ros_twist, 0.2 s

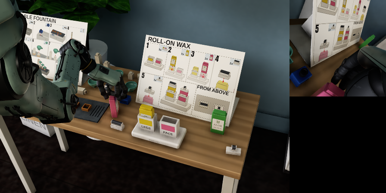R 682 201 102, 0 0 -100, 40 -92 0, 35, tips 20 29 149, 31 83 150, 8 83 150, -13 49 80. Camera -174 -450 967, 67 39 -64, 46 -89 -6

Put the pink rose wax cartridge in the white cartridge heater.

twist: {linear: {x: 0.000, y: 0.000, z: -0.033}, angular: {x: 0.00, y: 0.00, z: 0.00}}
gripper: {position: 0.035}
thumb: {thumb_x: 0.000, thumb_y: 0.000, thumb_z: 0.000}
index: {index_x: 0.000, index_y: 0.000, index_z: 0.000}
middle: {middle_x: 0.000, middle_y: 0.000, middle_z: 0.000}
ring: {ring_x: 0.000, ring_y: 0.000, ring_z: 0.000}
